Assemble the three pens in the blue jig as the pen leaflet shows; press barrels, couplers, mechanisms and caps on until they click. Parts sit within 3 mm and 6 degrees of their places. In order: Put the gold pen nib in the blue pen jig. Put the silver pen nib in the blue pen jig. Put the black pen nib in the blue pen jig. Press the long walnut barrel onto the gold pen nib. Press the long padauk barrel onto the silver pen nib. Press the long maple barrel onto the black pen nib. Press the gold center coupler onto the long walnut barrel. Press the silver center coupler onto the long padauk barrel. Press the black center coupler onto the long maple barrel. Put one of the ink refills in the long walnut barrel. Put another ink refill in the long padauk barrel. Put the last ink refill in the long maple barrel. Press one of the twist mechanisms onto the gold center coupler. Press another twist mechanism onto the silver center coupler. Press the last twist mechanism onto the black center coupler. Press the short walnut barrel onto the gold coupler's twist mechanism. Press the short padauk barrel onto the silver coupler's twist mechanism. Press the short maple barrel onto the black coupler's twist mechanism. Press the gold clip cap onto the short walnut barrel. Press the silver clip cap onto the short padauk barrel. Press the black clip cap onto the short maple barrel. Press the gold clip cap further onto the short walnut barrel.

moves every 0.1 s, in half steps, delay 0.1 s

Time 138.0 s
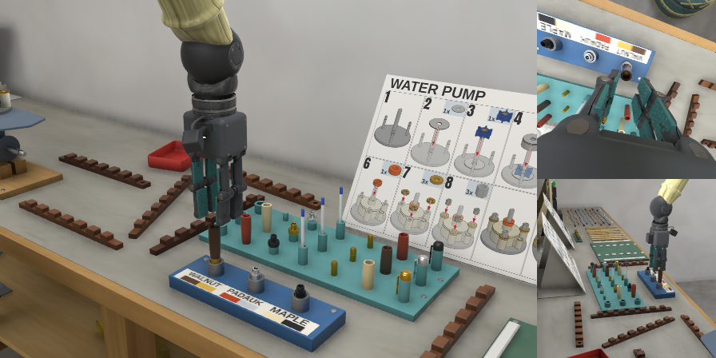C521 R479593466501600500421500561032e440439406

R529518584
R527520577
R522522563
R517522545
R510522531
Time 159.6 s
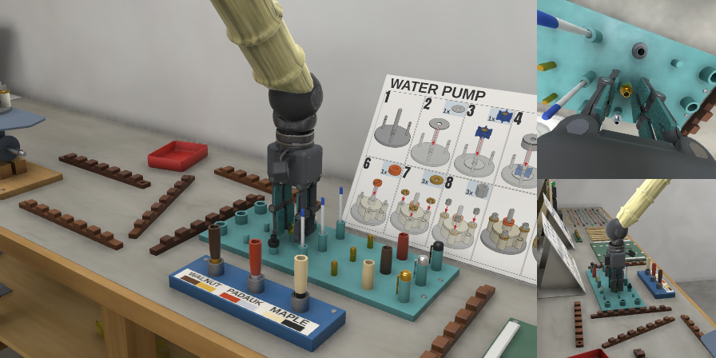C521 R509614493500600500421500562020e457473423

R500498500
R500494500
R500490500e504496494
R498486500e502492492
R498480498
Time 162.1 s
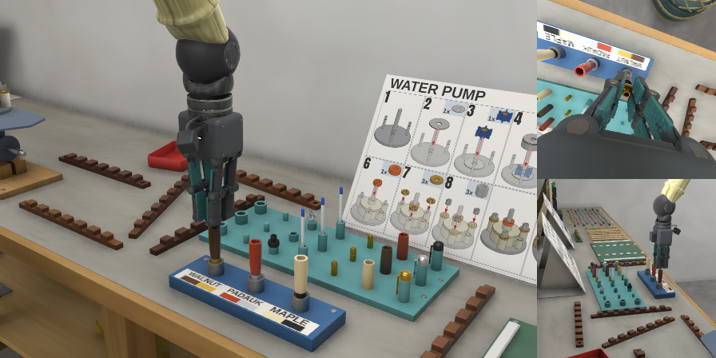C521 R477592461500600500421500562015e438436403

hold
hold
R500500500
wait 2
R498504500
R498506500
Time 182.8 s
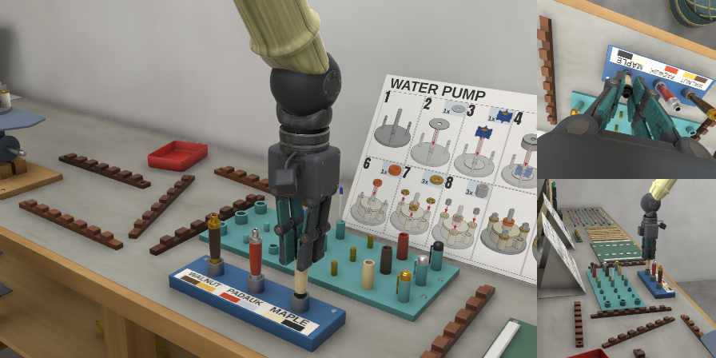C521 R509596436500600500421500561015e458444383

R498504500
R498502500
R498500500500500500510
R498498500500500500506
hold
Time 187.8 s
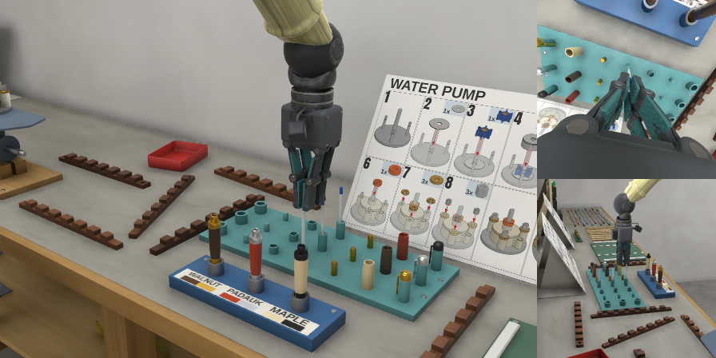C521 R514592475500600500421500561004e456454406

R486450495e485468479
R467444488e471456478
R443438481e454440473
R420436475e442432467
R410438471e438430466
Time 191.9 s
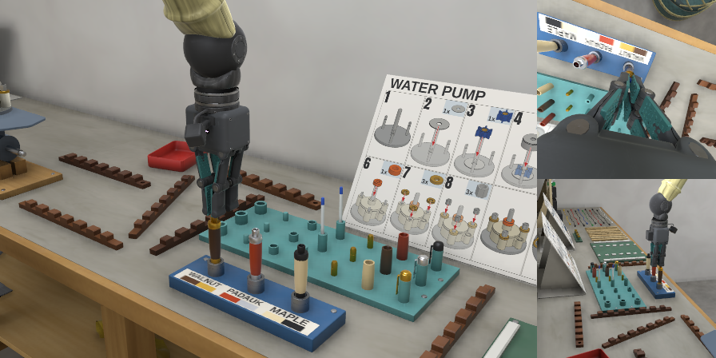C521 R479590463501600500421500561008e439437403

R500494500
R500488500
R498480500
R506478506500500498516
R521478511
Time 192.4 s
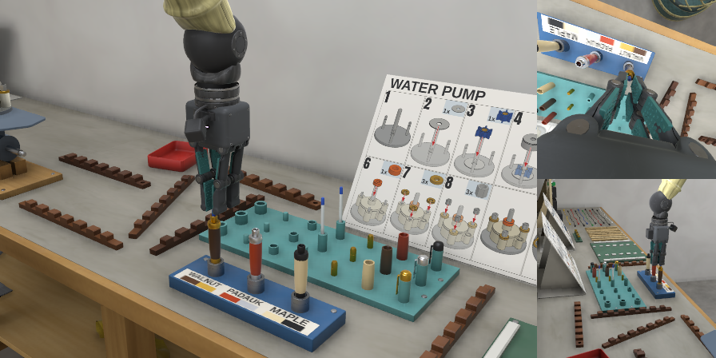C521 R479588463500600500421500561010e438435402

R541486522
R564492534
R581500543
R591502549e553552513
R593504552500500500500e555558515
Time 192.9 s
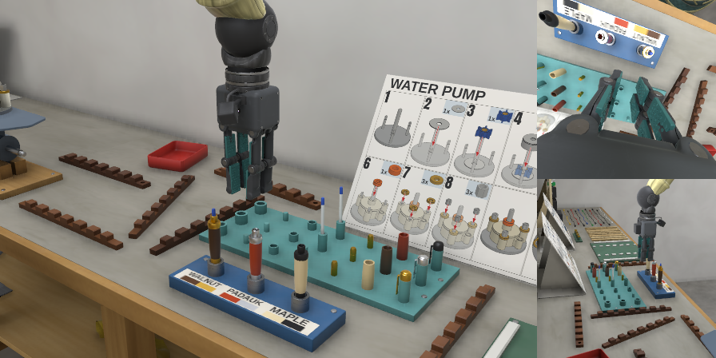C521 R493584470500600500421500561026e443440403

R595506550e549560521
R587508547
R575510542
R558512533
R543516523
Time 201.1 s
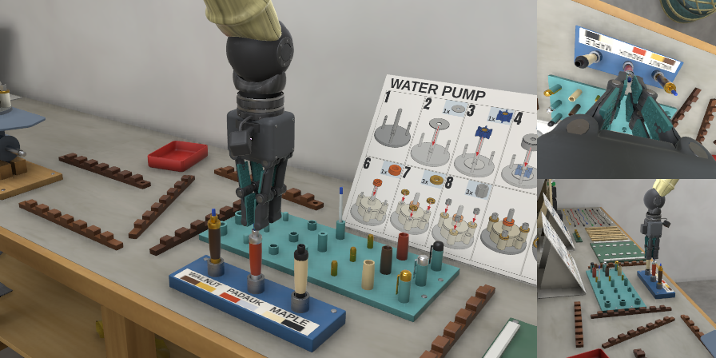C521 R495589451500600501421500561010e448437391

R524482531
R539490550
R550496565
R559500577
R565502584500500500500
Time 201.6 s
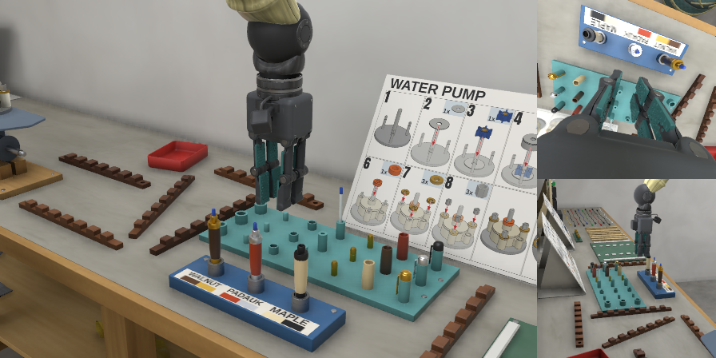C521 R503584461500600501421500561026e450441395

R565504586
R565506586
R563506582
R561506578
R554508569
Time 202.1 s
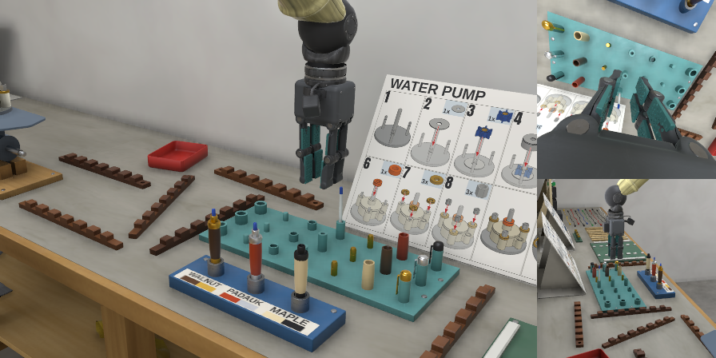C521 R521585484499600500421499561026e458458409

R543512555
R530516540
R520518527
R509520513
R502518504e508514502
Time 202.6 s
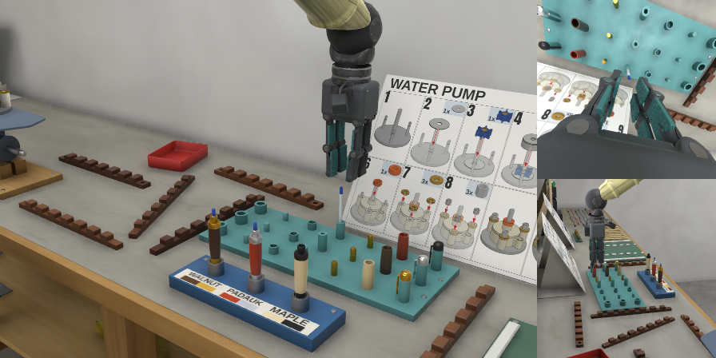C521 R531589497499600500421499561026e462473418

R500512500e508508498
R500506498
hold
hold
hold
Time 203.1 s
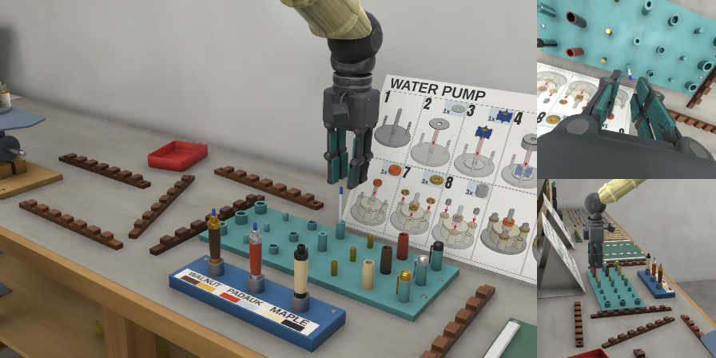C521 R532592498500600501421499561026e463475418

hold
hold
R500506502
R500512502498500500500
R498516500
R498514500
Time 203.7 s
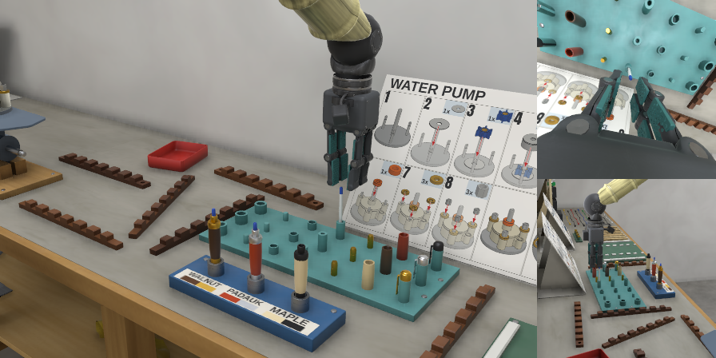C521 R532593498500600500421500561026e463476419

R500510500
hold
R500502500
R498500500500500500474
hold
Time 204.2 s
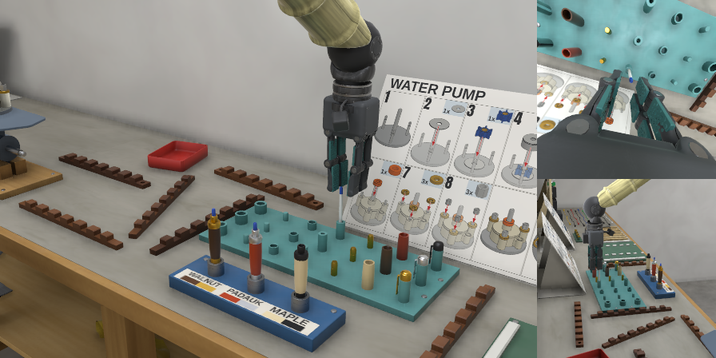C521 R532595498500600500421500561026e464478419

hold
hold
hold
R500494500
R500488500
R500480500
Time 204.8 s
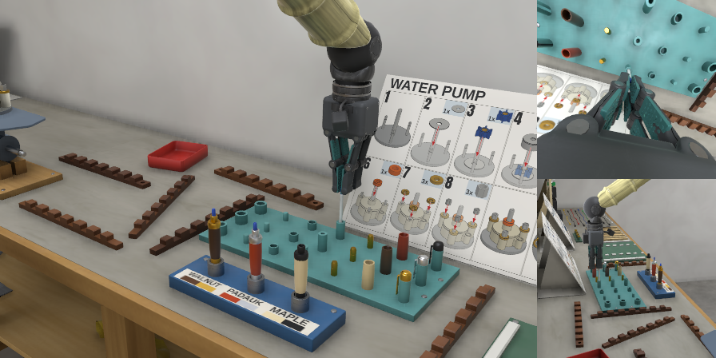C521 R532595498500600500421500561004e464477419

R498474500
R498464500
R498458498
R495456488
R490458475
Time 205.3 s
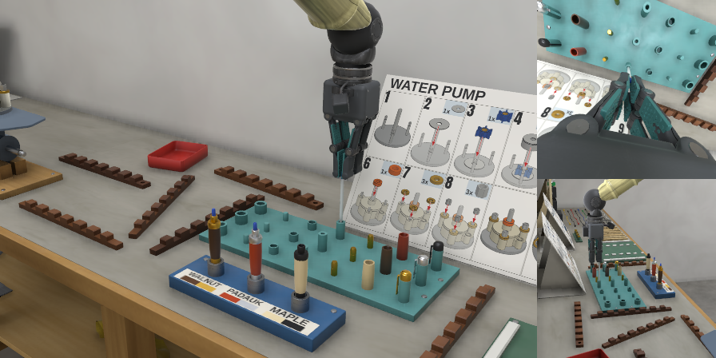C521 R532587498500600500421500561004e462473418

R485456453
R476456431
R471458418
R469462412
R468468410
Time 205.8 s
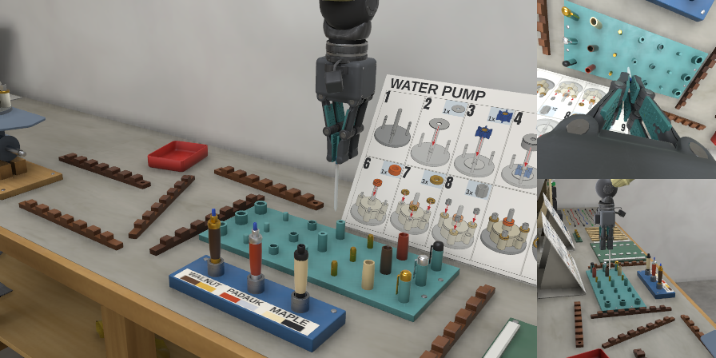C521 R527576483500600500421500561004e458457406

R466468410
R466468410
R468468410500500500500e479446425
R469470412e479450425
R471474418
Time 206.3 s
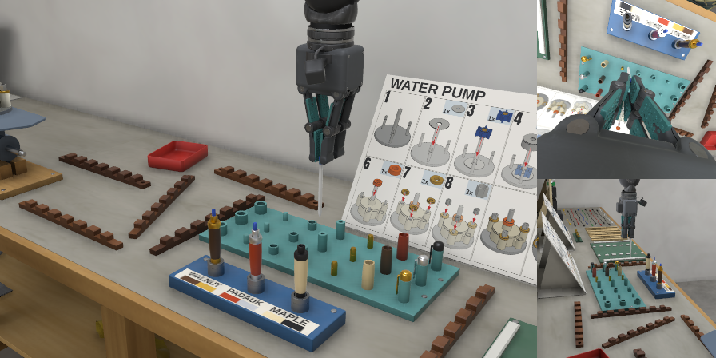C521 R518567459501600501421500561004e452439387

R476478429
R478486439
R483496455
R488504469
R495512482
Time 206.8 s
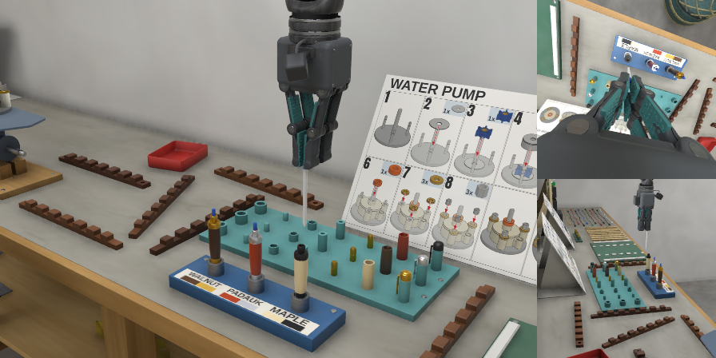C521 R512563442501600501421500561004e447430372

R498518494
R500514500
R500508502
hold
hold
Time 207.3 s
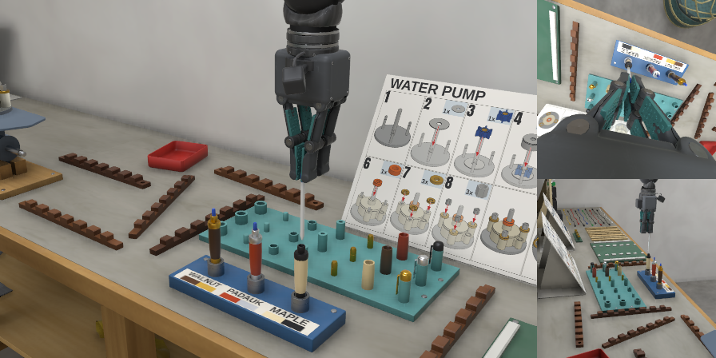C521 R511566439500600500421500561004e447431372

R500500500
hold
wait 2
R498504500
R498508500
R498514500
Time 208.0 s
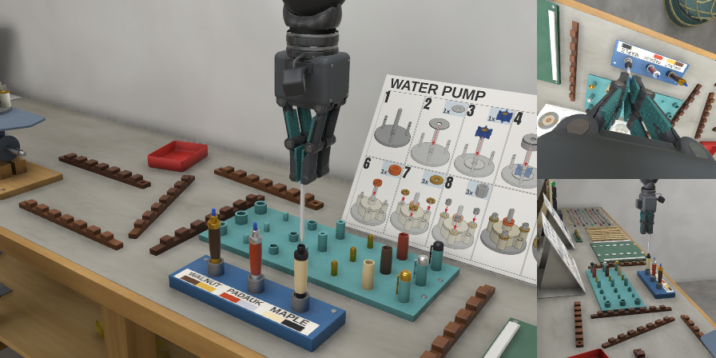C521 R511567439500600500421500561004e448431372

R500518500
R500532500
R500544500
R498552500
R498554502
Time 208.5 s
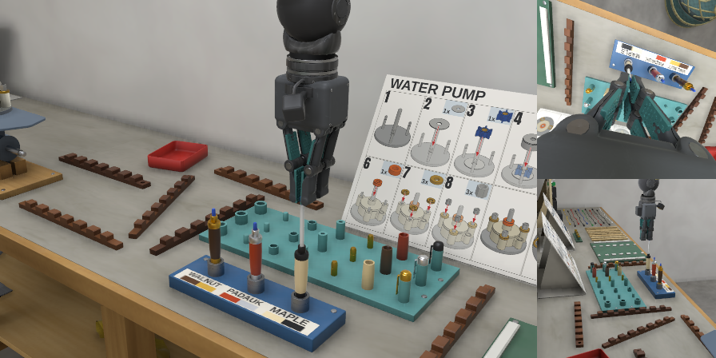C521 R511576438500600500421500561004e451434375

R498550500
R498544500
R498536500
R500528500
R500518500
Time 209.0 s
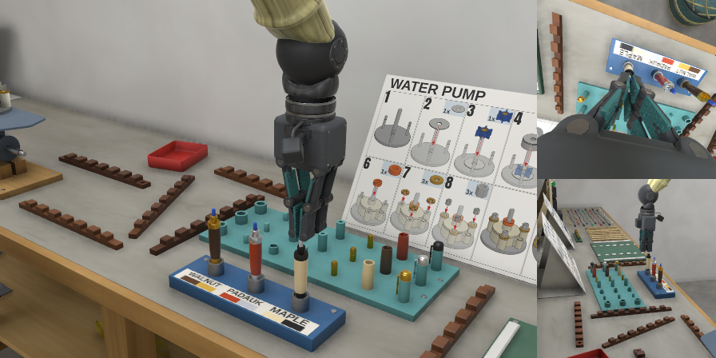C521 R511588439500600500421500561004e455440381

R498510500
R498504500
hold
R500500500
hold
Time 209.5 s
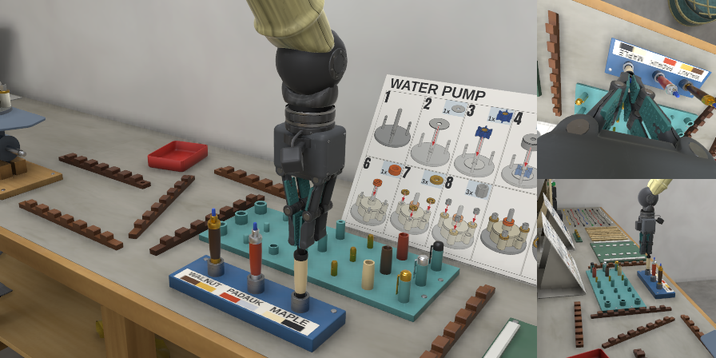C521 R511590439500600500421500561004e457441382

R500500500500500500510
R500500500500500500504
hold
R498496502
R498490502
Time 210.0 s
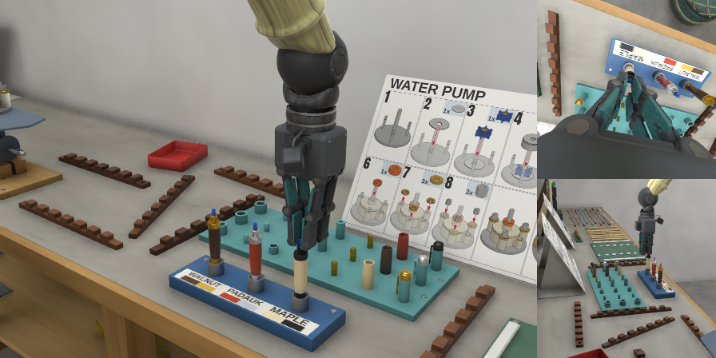C521 R511590439500600500421500561010e457441382

R498484500
R500480502500500500518
R507486514
R516498529
R527518548
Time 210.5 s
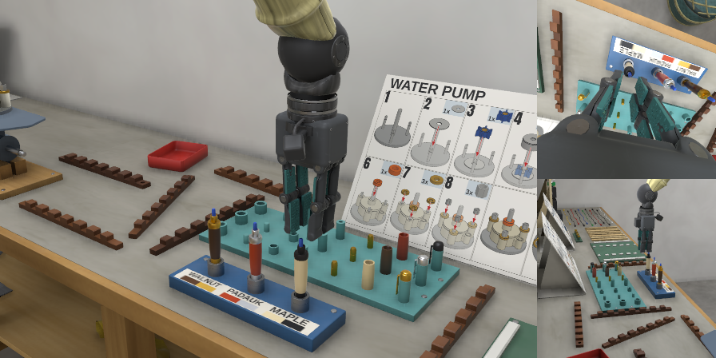C521 R512587441500600501421500561028e456440381

R534534562
R538546572e535562552
R541552576
R538556568
R530554558
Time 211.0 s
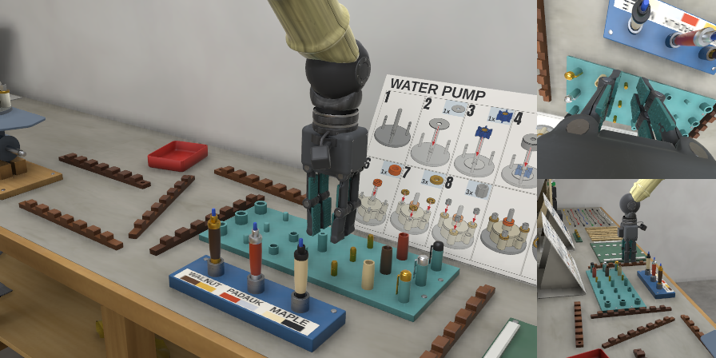C521 R522597458500600500421500561028e463454393

R518548539
R509540521
R505530510
R502522504
R500514500
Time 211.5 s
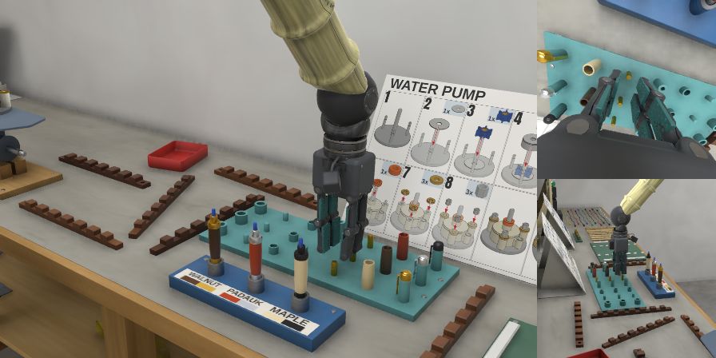C521 R526609466500600500421500561028e468466402

hold
R498502498
hold
hold
R500500502
hold
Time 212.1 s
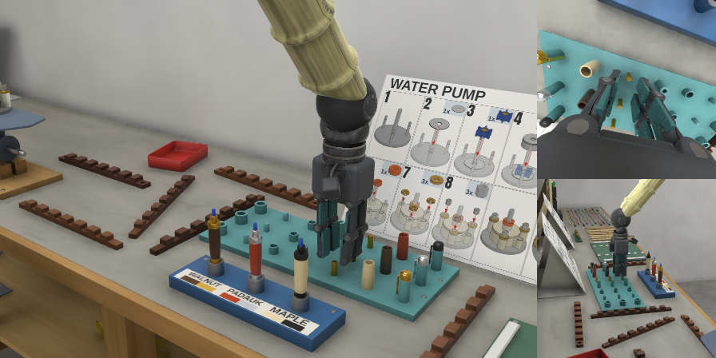C521 R526610466500600500421500561028e468467403

hold
hold
R500508500
R500518500
R500522500
R500520500
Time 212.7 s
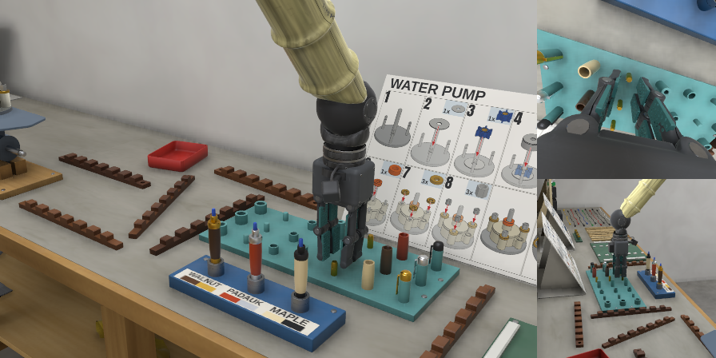C521 R526612466500600500421500561028e469469404

R498514500
R498506500
hold
R500500500500500500472
hold
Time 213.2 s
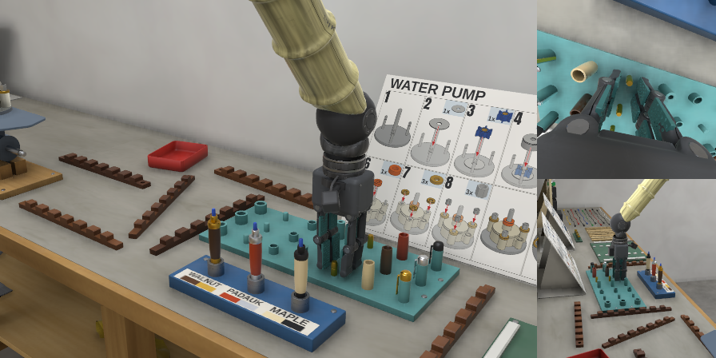C521 R526615466500600500421500561028e470471404

hold
hold
hold
R498496500
R498490500
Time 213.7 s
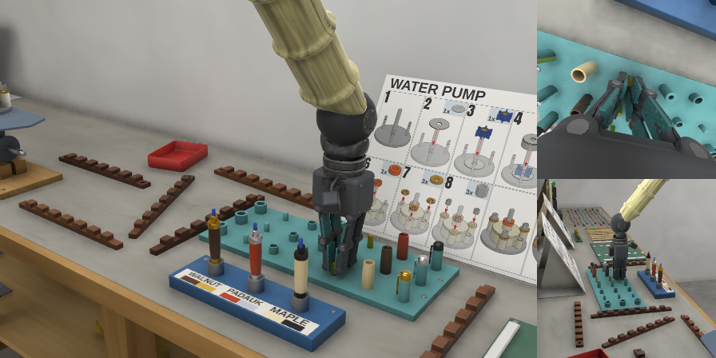C521 R526616466500600500421500561009e470471404

R500482500
R498474500
R488468499
R476464499
R458456499
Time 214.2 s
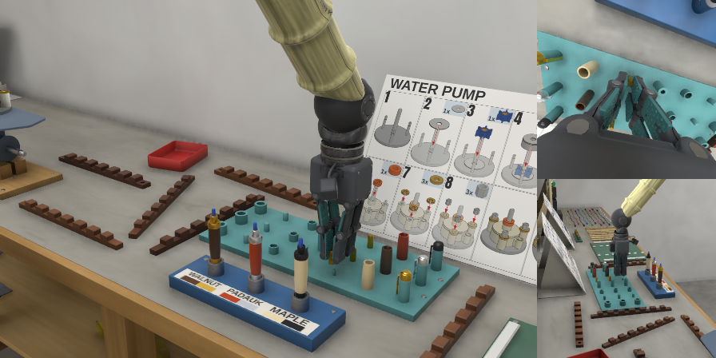C521 R525610466500600501421500561009e468467403

R440450498
R426444496
R418442495
R414442495
R414444495
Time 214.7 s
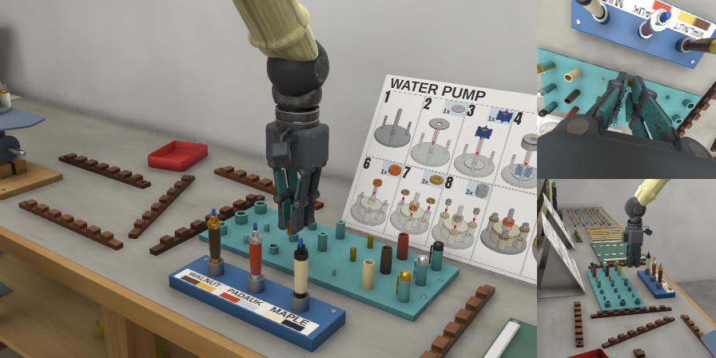C521 R506596465501600501421500561009e456451401

R418446497
R422450497
R432458496e457458485
R442468498e463466486
R454482499e474478494
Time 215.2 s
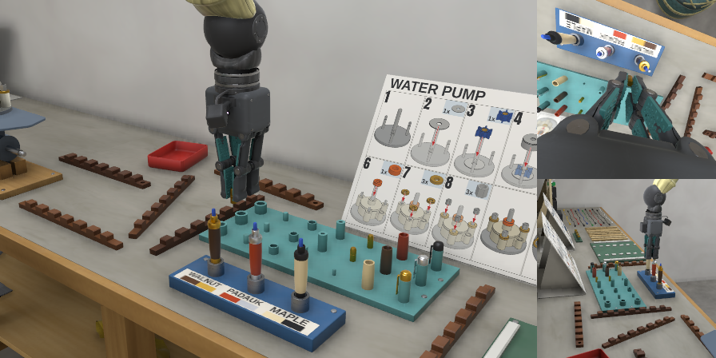C521 R485583464501600501421500561009e441436398

R466494500e482488499
R480508499e494498504
R494516500e504506508
R500514500e506506506
R500508500e504504504
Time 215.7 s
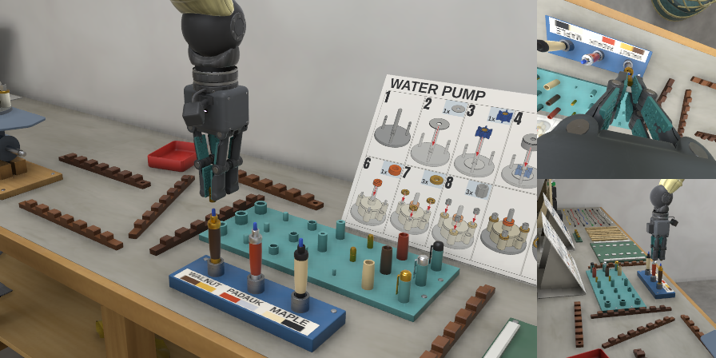C521 R479583463500600500421500561009e437433399

Re502502502
hold
R500500500
hold
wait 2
R500504500
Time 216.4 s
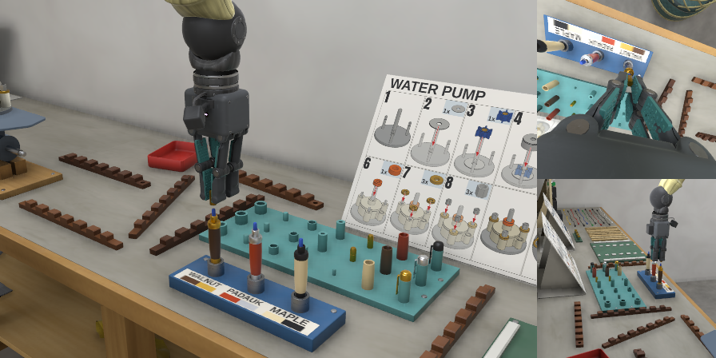C521 R479584463500600500421500561009e438434399

R500508500
R500512500
R500514500
R500516500
R500516500
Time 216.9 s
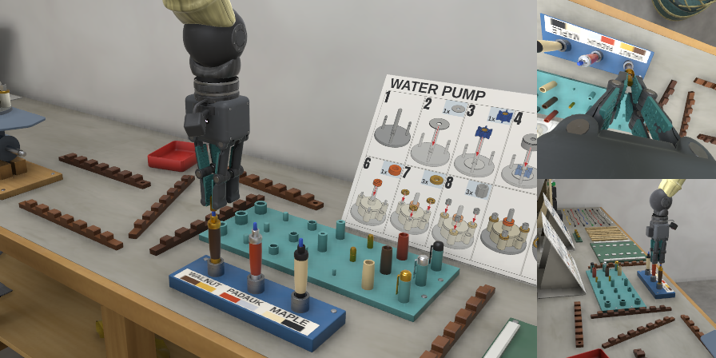C521 R479587463500600500421500561009e439435400

R498516500
R498514498
R500518498502500498500
R500518498
hold
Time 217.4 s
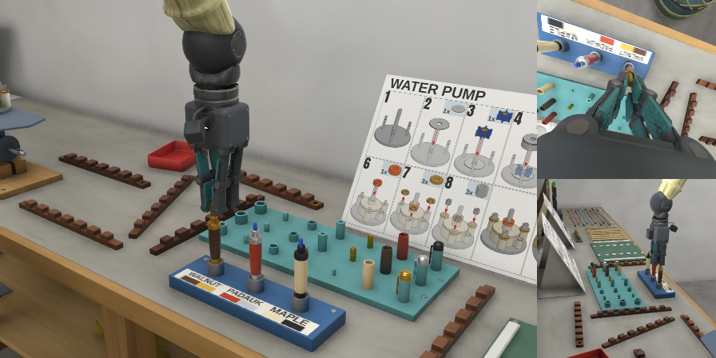C521 R479589463501600501421500561010e439436402

R500514500
hold
hold
R500508500500500500500
R500504502
R500502502
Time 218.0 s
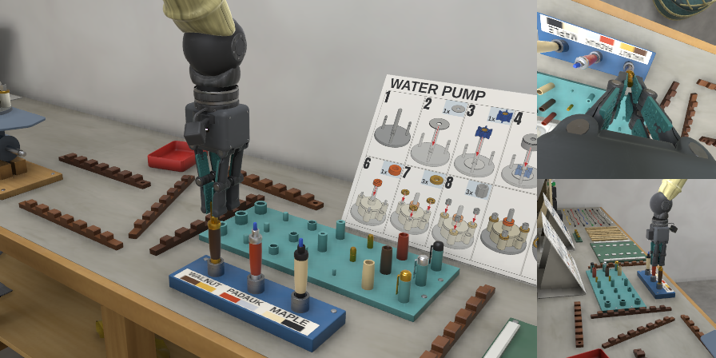C521 R479589463500600501421500561009e440436402

R498500500500500500510
R498500500500500500504
hold
hold
hold
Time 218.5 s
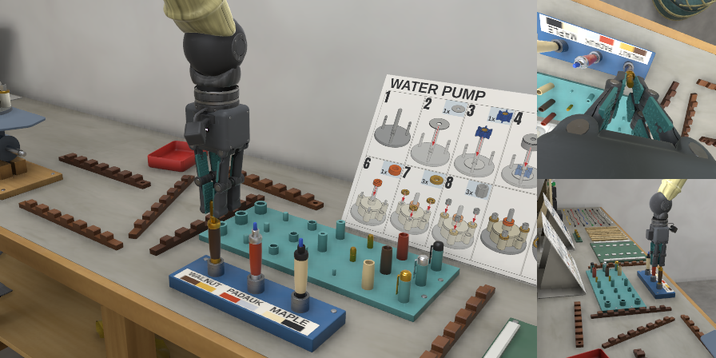C521 R479589463500600500421500561013e440436402

R500496500
R500492500
R500486500
R498482500
R498478500
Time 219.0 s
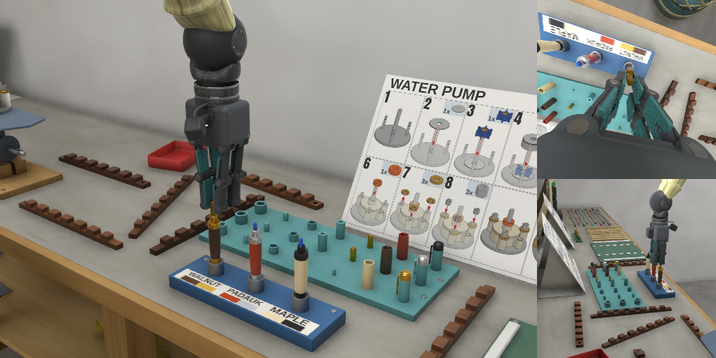C521 R479587463500600501421500561013e439436401

R500478500
R500484500
hold
hold
R500500502500500500486
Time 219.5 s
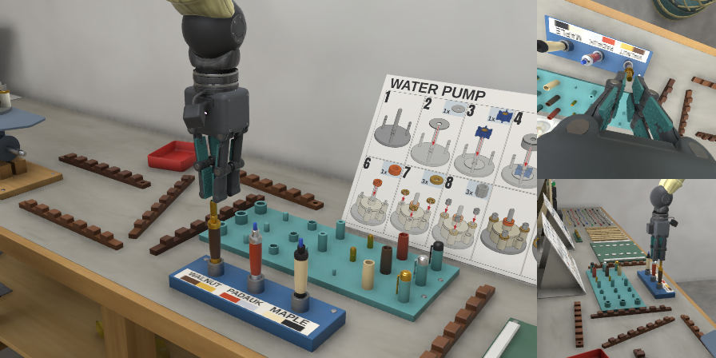C521 R479583463500600501421500561013e437433399

hold
hold
hold
hold
R500506500
R500510498
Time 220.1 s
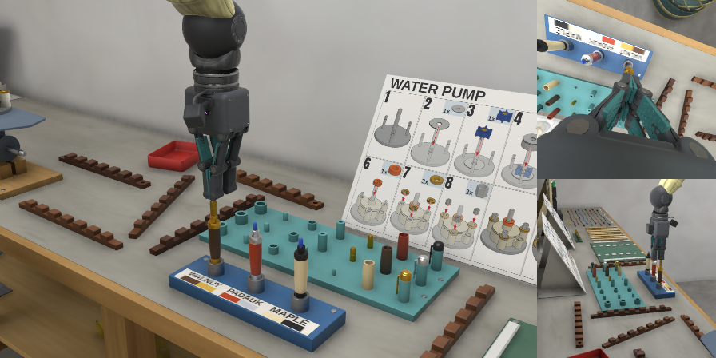C521 R479584463500600501421500561000e437433399

R500512498
R498512498
R498516498
R500520500
hold
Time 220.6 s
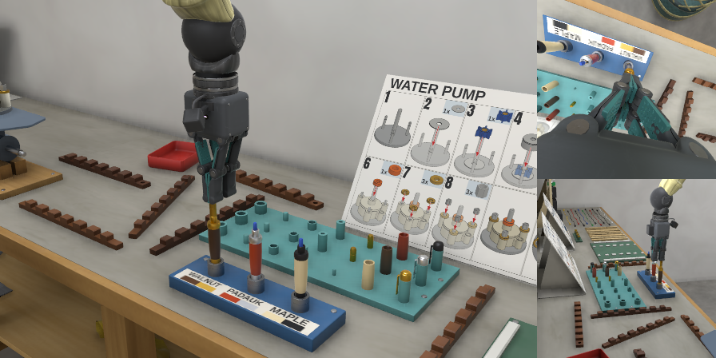C521 R479585463500600501421500561000e438434400

R500520498502500498500
R500520498
hold
hold
R500516500500500500500
